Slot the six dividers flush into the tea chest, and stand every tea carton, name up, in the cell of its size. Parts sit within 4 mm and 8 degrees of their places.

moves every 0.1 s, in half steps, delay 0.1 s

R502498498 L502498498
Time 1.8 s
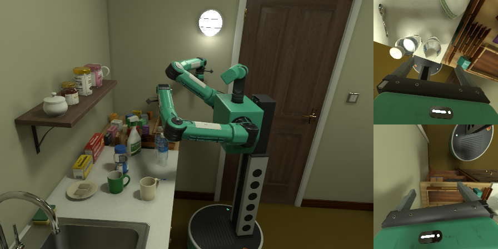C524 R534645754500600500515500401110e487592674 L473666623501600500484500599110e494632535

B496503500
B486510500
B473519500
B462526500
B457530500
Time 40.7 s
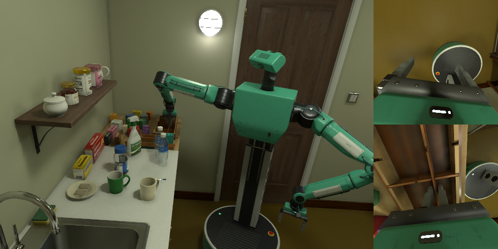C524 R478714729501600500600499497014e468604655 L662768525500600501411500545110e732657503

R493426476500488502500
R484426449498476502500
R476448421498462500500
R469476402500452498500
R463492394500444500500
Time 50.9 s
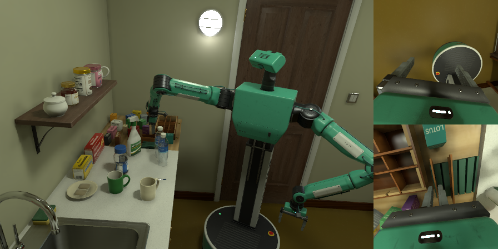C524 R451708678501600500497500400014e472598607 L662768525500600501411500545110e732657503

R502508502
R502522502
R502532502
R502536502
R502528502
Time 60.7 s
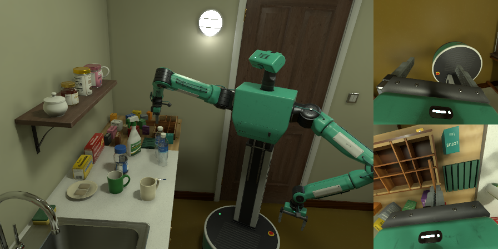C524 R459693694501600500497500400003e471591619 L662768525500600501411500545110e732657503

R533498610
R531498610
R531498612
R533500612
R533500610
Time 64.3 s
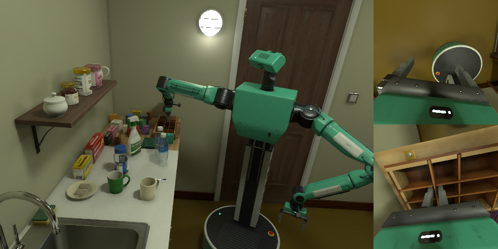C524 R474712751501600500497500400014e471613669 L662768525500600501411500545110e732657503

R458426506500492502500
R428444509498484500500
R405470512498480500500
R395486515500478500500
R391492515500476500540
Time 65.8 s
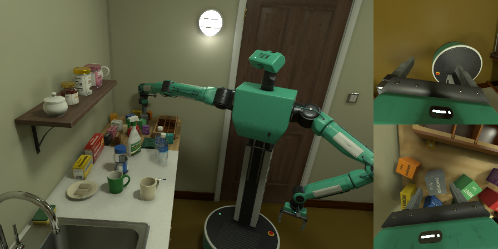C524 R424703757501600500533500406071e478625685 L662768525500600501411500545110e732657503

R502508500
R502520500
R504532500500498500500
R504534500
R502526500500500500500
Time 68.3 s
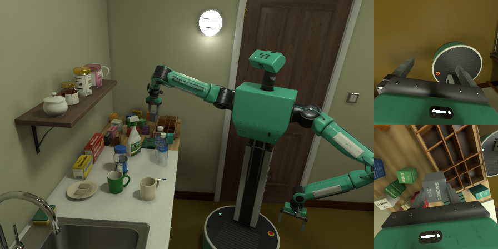C524 R451686710500600500596500473053e471588631 L662768525501600501411500545110e732657503

R554510414500458498500
R541526436500470498500
R526542461498480500500
R513544485
R504534496
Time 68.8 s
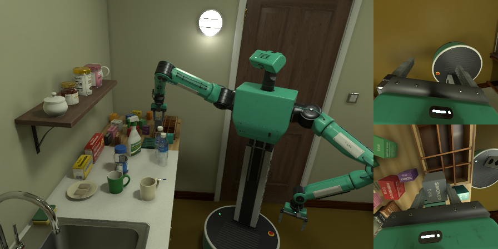C524 R460694695500600500600500497053e474583624 L662768525500600501411500546110e732657503

R502518500
hold
hold
hold
R504500504
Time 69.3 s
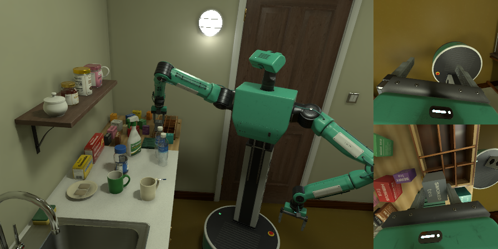C524 R460696695500600500600500497053e473583625 L662768525500600501411500545110e732657503

R504506504
R502514502
R502518500
R502514500
R502504502
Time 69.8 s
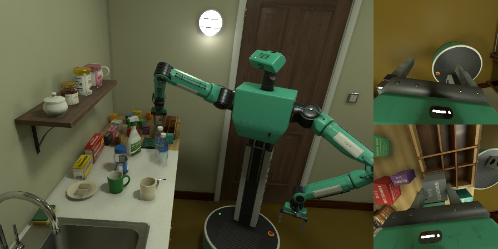C524 R460700695500600500600500497053e472585626 L662768525500600501411500545110e732657503

hold
hold
R504512500
R504526500
R502534502
R502534502
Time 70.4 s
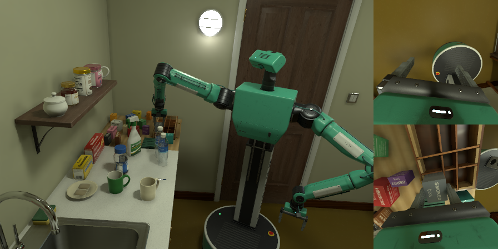C524 R460704695500600500600500497053e471587629 L662768525500600501411500545110e732657503

R502526500
R502514500502500500510
R502504500500500500509
R504500500500500500500
R504498502
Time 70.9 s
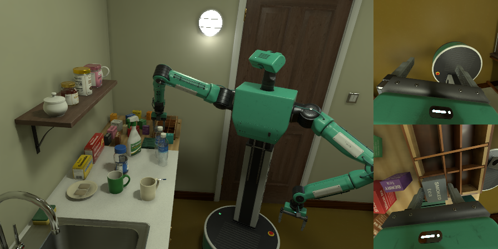C524 R460709695500600500600500497062e470589631 L662768525500600501411500545110e732657503

R502494502
R502470502
R506448494
R529442469
R557452445500498500500
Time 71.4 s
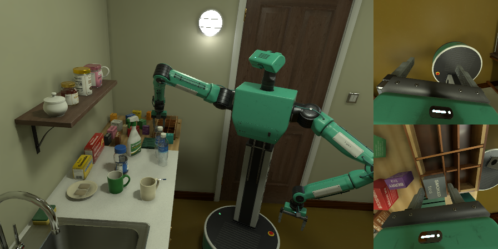C524 R461702695500600500600500497062e473584625 L662768525501600501411500545110e732657503

R571472429
R576490423500498500509
R569506431
R557516445
R536522464498500498500e506490500
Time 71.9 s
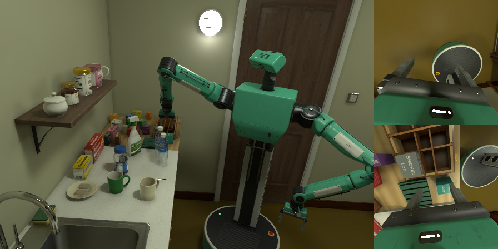C524 R478698676499600501600501498071e480574615 L662768525500600501411500546110e732657503

R521524481
R510516494
hold
hold
hold
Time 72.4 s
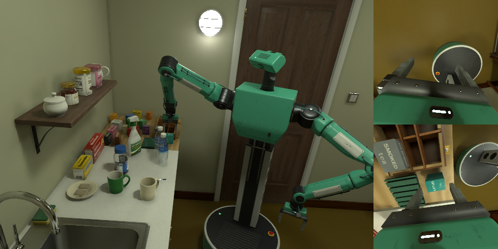C524 R482703672500600500600500499071e479574616 L662768525500600501411500545110e732657503

R500510502
R500522502
R502532502
R502536502
R500528502
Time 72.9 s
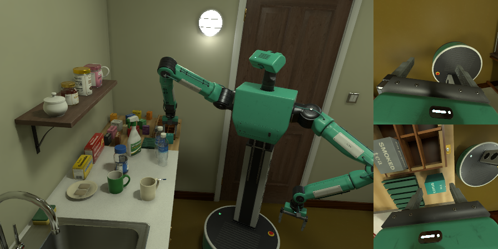C524 R482708672500600500600500499071e476578620 L662768525500600501411500545110e732657503

R502516502
R502506500
hold
hold
R502498502500498500476
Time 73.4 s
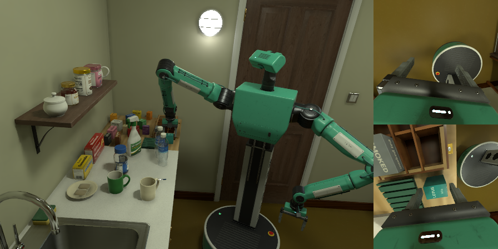C524 R482711672500600500600500499071e475579621 L662768525500600501411500545110e732657503

hold
R502498502500500500500
hold
R502494500
R502470502500500500492
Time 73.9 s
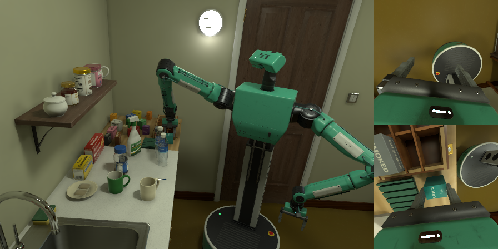C524 R482711672501600500600500499053e476579621 L662768525500600501411500545110e732657503

R500442506
R491414518
R482402533
R469412557500502500500
R458432576
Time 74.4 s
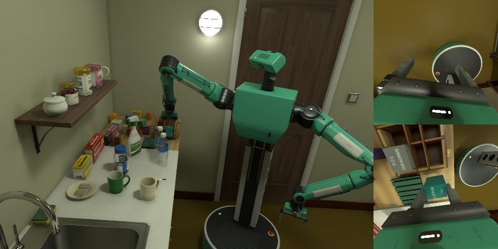C524 R479692677500600500600500499053e482572613 L662768525500600501411500545110e732657503

R448458594
R443478601
R443494601
R447506596500502502500
R461530572
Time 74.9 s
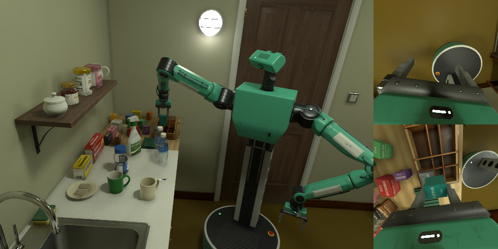C524 R465685701501600500600499498053e474580627 L662768525500600501411500545110e732657503

R478552545
R491552520
R500540504
R502518498
hold
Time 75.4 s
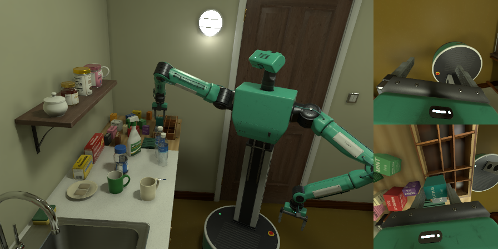C524 R460696709501600500600499497053e471586636 L662768525500600501411500545110e732657503

R502498502
hold
hold
R502502500
R504506500
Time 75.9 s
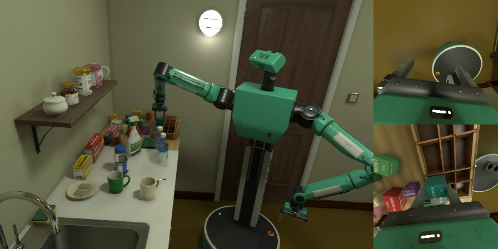C524 R460696710501600500600499497053e471587636 L662768525500600501411500546110e732657503

R504516500
R502520500
R502514502
R502504502
hold
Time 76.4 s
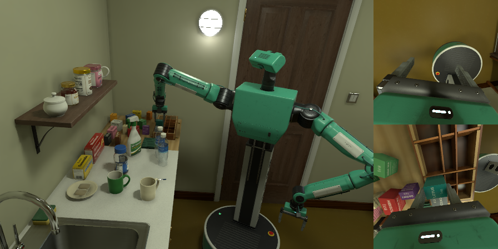C524 R460700710501600500600499497053e471588638 L662768525500600501411500546110e732657503

hold
hold
hold
R504512502
R504528502
R502536500
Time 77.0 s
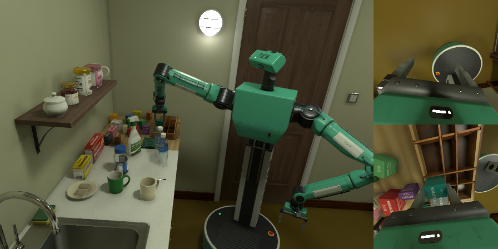C524 R461702710501600500600499497053e470589639 L662768525500600501411500545110e732657503

R502532500
R502524500
R502514502500500500510
R502504502500500500509
hold
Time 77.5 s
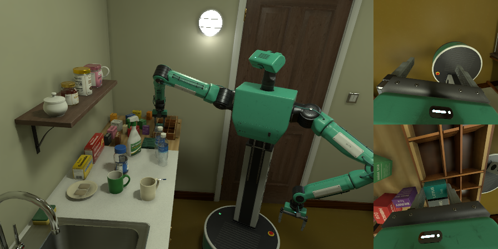C524 R460709710501600500600499497053e470592642 L662768525500600501411500545110e732657503

hold
hold
hold
R502494500
R502474500
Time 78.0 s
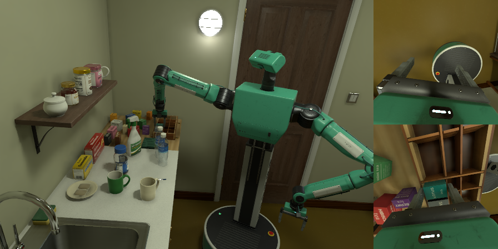C524 R460709710501600500600499497062e470592642 L662768525500600501411500545110e732657503

R498454498
R468446491500504502500
R439452481500510500500
R415468476500514500500
R407484474500516500508
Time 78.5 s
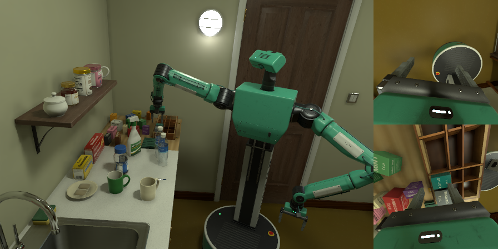C524 R452698707501600500600499493062e470590634 L662768525500600501411500545110e732657503

R403494471500516500500
R403498471500516500500
R405500472500516502500
R407504474500516502500
R419510476500512502500
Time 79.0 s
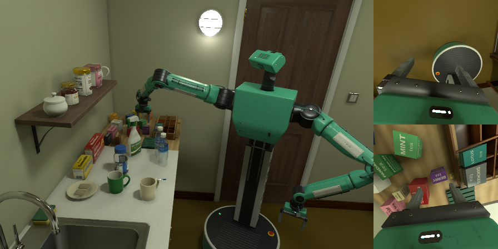C524 R426698699501600501598499478070e468598631 L662768525500600501411500546110e732657503

R435516481500510502500
R459518488
R478518493498504502500
R494510498
hold
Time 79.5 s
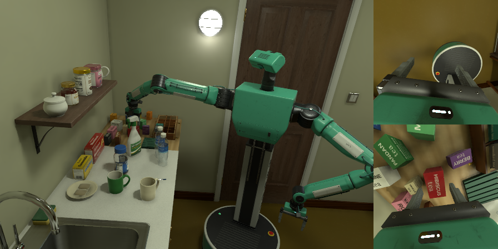C524 R412703695501600500596499471070e466605634 L662768525500600501411500545110e733657503

hold
hold
hold
R502508500
R502520500
R504530500
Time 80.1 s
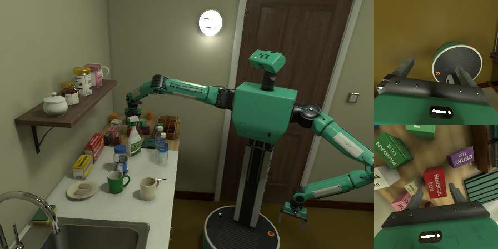C524 R412704695500600500596500471070e466606634 L662768525500600501411500545110e732657503

R504532500
R504526502
R502514502
R502504500
hold
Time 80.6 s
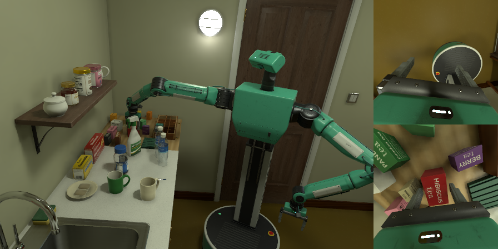C524 R412711695500600500596500471070e466609636 L662768525500600501411500546110e732657503

hold
R504498502500500500477
hold
hold
R502498500
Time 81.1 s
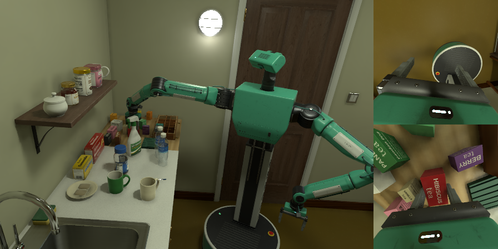C524 R412711695500600500596500471053e466609636 L662768525500600501411500545110e732657503

R502482500
R502456500500500500492
R502424500
R504400500
R518398509500498500500
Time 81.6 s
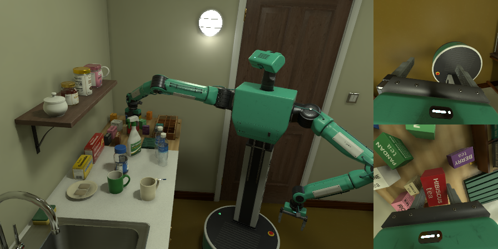C524 R412697695500600500596500471053e467602632 L662768525501600501411500545110e732657503

R541416526500494500500e515446489
R566442545500490500500
R583468556500488500500
R593484562500486500500
R597492563500484498500
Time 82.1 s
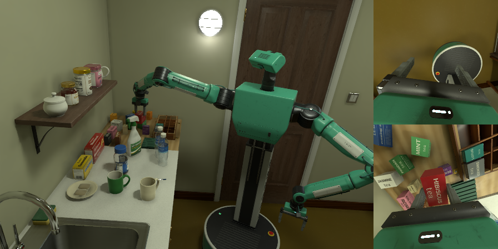C524 R429684706500600500598500480053e470590633 L662768525500600501411500545110e732657503

R597494561500484498500
R597496561502484500500
R595500563502486500500
R595506563500486500500
R580524552500488498500
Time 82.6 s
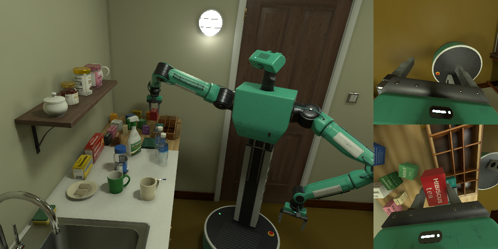C524 R454684722500600500600500494053e471587642 L662768525500600501411500545110e732657503

R553546532
R525554515500498500500
R510546504
R504526502
R504510500
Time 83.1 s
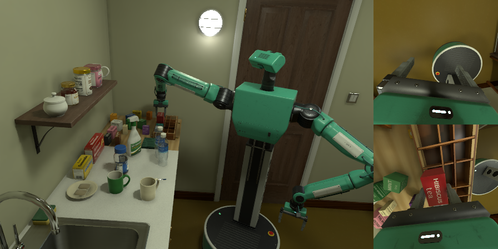C524 R461696726501600500600499497053e470592649 L662768525501600501411500545110e732657503

hold
hold
hold
R502500502
R502506502
R504514502
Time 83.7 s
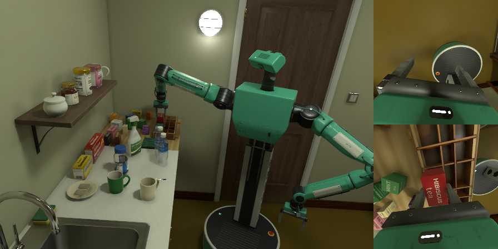C524 R461697727500600500600500497053e470592650 L662768525500600501411500545110e732657503

R504518500
R504512500
R502504500
hold
hold
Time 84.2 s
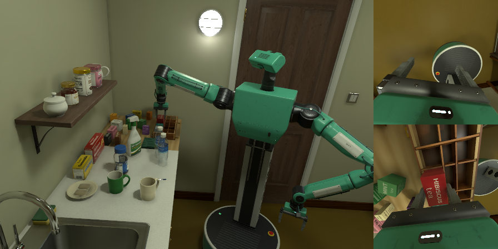C524 R461700726500600500600500497053e470593651 L662768525500600501411500545110e732657503

R504512502
R504526502
R502534502
R502532500
R504524500
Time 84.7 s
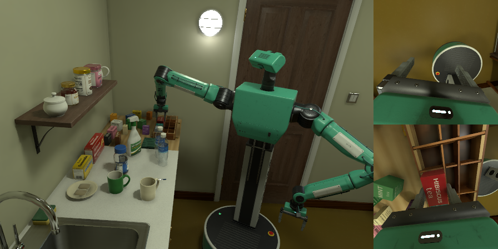C524 R461707727501600500600499497053e470596654 L662768525500600501411500545110e732657503

R502514500500500500510
R502504500500500500509
R504496500
R504474500
R498454496
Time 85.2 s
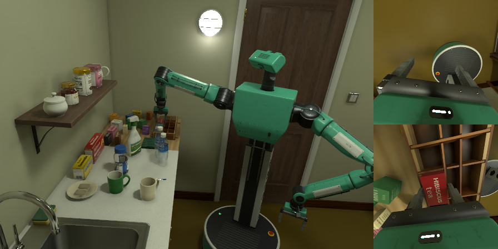C524 R461707727501600500600499497062e470596654 L662768525501600501411500545110e732657503

R481446473500502500500
R462452446500504500500
R447466427500506500500
R442482421500508500527
R440492421500508500500
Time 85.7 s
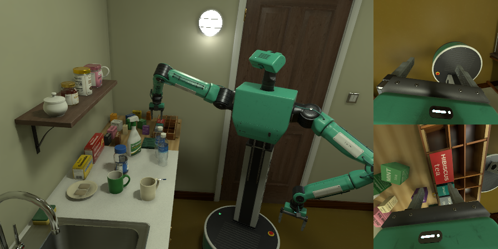C524 R451697712501600500600500493071e471589640 L662768525500600501411500545110e732657503

R440496419500508500500
R440498419500508500500
R440496419500508500500
R440496419498508500500
R440496419498508502500
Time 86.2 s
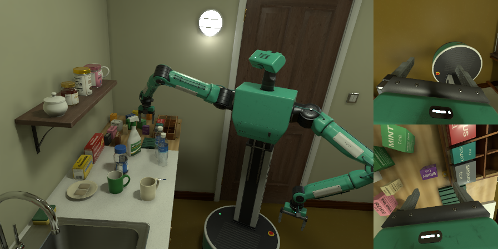C524 R434697691501600501599499485089e471589625 L662768525500600501411500546110e732657503

R446498423500506500500
R451496430500506500500e504508460
R461496444
R472496463
R485498479
